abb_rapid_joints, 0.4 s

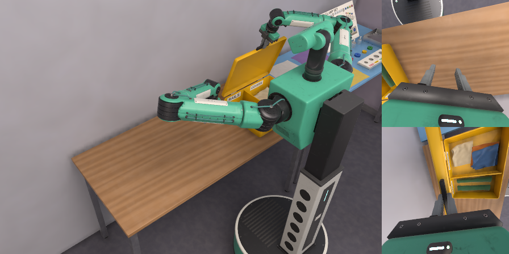R joints 102 57 -86 114 86 -90 -33, 575 -275 438, 31 0 -95, -95 0 -31, 10. L joints 110 57 -123 132 87 -70 52, 423 250 255, 0 0 -100, 35 94 0, 51. Torso joints 757. Base. Camera -668 1202 1519, 59 -45 -67, -61 -79 -1
T_ROB_R: MoveAbsJ [102.3,57.1,-86.0,114.4,86.5,-90.3,-33.1], vmax, fine, tool0;
T_ROB_R: g_MoveTo 10.3;
T_ROB_L: MoveAbsJ [110.4,57.1,-123.3,131.8,87.3,-70.5,51.8], vmax, fine, tool0;
T_ROB_L: g_MoveTo 50.8;
Set_torso [756.8];
Set_base [0.0,0.0,0.0];

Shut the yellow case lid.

T_ROB_R: MoveAbsJ [102.2,63.1,-86.8,126.2,80.7,-86.4,-27.0], vmax, fine, tool0;
T_ROB_R: g_MoveTo 8.6;
T_ROB_L: MoveAbsJ [110.4,57.1,-123.4,131.8,87.2,-70.4,51.9], vmax, fine, tool0;
Set_base [0.0,0.1,0.0];
